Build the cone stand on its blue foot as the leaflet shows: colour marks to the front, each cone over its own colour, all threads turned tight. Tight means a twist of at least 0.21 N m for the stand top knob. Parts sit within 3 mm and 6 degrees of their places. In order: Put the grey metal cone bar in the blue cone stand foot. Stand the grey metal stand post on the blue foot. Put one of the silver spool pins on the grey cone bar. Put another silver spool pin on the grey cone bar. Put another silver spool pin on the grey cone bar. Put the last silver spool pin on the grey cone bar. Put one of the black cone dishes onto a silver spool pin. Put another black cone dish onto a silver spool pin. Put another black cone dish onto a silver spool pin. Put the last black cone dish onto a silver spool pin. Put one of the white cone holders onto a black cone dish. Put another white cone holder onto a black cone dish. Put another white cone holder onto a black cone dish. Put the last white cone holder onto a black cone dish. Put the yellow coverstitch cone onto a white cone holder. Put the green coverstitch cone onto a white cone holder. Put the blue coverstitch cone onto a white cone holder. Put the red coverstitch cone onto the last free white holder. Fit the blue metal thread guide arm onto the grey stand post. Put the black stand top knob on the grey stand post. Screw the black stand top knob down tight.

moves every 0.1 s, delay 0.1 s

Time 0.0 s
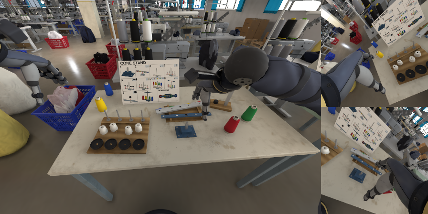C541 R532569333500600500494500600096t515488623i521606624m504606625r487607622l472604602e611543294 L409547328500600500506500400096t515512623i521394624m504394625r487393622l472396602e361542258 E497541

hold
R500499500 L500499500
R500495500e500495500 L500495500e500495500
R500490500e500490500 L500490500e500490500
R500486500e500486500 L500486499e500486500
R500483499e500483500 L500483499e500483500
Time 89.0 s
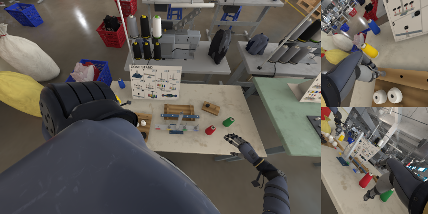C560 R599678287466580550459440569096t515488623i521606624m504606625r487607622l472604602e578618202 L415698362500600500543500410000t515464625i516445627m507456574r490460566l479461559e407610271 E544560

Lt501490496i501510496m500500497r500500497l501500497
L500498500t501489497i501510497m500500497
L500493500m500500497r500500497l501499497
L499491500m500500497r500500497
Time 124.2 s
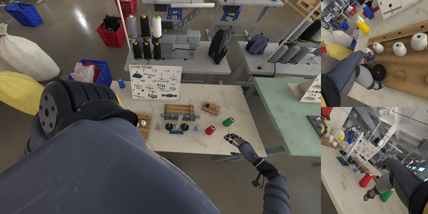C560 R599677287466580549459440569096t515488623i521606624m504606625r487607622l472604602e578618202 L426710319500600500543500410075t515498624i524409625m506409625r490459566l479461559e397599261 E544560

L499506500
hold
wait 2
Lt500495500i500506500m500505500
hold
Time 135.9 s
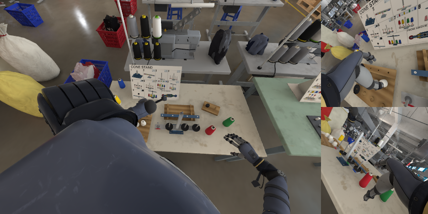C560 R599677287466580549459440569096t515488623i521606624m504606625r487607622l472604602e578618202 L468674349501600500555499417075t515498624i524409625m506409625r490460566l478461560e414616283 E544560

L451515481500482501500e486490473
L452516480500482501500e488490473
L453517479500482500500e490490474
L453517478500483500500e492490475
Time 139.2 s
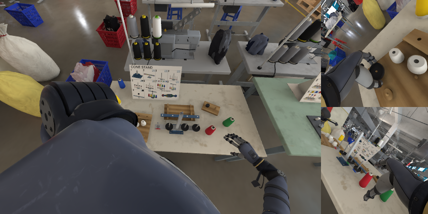C560 R599678287466580549459440569096t515488623i521606624m504606625r487607622l472604602e578618202 L409712321500600500597500476061t515491624i524416625m506415626r490460566l478461560e411611258 E544560

Lt500495500i500505500m500505500
Lt500501500i500505500m500505500
Lt500498500i499501500m500501500
Lt500493500i499502500m500502499r500500499l501500499
Lt501486499i499503500m500503499r500500497l501500497
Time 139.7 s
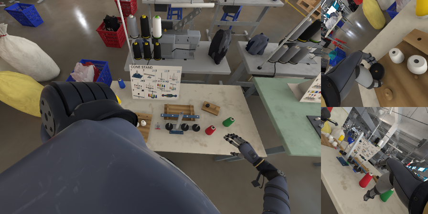C560 R599678287466580550459440569096t515488623i521606624m504606625r487607622l472604602e578618202 L409712321500600500597500476056t515491624i524420625m506420626r490460566l478461560e411611258 E544560

Li500504500m500504499
L500495500500501500500t501487499i500506499m500506499r500500497
L500485501t500488499i500507499r500500497l501499497e490492497
L507476503500503500500m500507499e488489496
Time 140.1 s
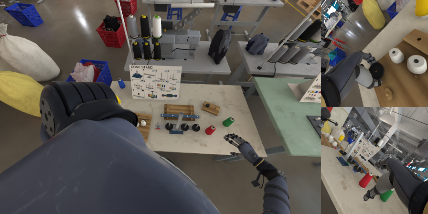C560 R599678287466580549459440569096t515488623i521606624m504606625r487607622l472604602e578618202 L409711321500600500597500475054t515488624i524419626m506419625r490460563l479461557e410610258 E544560

L519470506500507500500r500500497e490490496
L530468509500511500500r500500497l500500498e492492498
L538468510500514500500e494496501
L544471510500516500500t501488499m500506499r500499497l500500498e496499504
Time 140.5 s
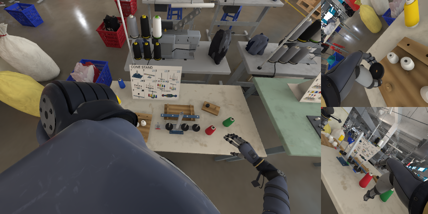C560 R600678287466580550459440568096t515488623i521606624m504606625r487607622l472604602e578618202 L416699323500600500594500466054t515488624i524420625m506420625r490460560l479460554e406606257 E544560

L546474508500517500500e498501507
L547476507500518500500e500502510
L547479506500519499500r500499499l500499499e501504512
L546482505500519499500e502506513
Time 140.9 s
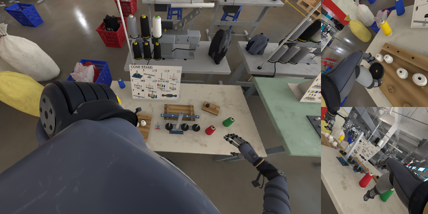C560 R599678287466580549459440569096t515488623i521606624m504606625r487607622l472604602e578618202 L436687327500600500582500443054t515488624i524420625m506420625r490459557l479460552e405606259 E544560

L545484504500519500500e504507514
L547486504500519500500r499499499l500499499e507509516
L548488503500519500500e510511518
L549491503500519499500e514513518
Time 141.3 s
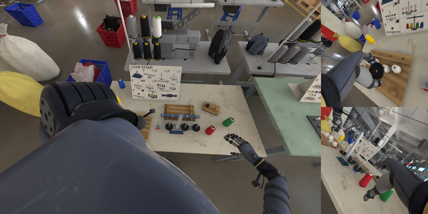C560 R599678287466580549459440569096t515488623i521606624m504606625r487607622l472604602e578618202 L456679329500600500562500422054t515488624i524420625m506420625r490459557l478459551e407609266 E544560

L552494503500518499500e518515519
L551498502500516500500
L546504502500514500500
L536509502500511499500
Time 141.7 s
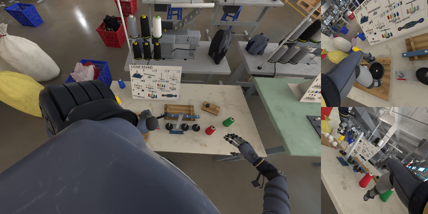C560 R599678287466580549459440569096t515488623i521606624m504606625r487607622l472604602e578618202 L479677330500600500539501408054t515488624i524420625m506420625r490458556l478458551e415616274 E544560

L523511501500507499500
L511511500499504499500
L503509500
L500505500
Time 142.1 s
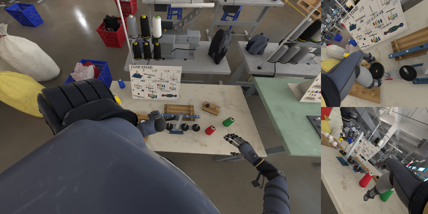C560 R599678287466580549459440569096t515488623i521606624m504606625r487607622l472604602e578618202 L490681330500600500528500404054t515488624i524420625m506420625r490458556l478458551e422620277 E544560

hold
L500500500
hold
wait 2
L500501499500500501500
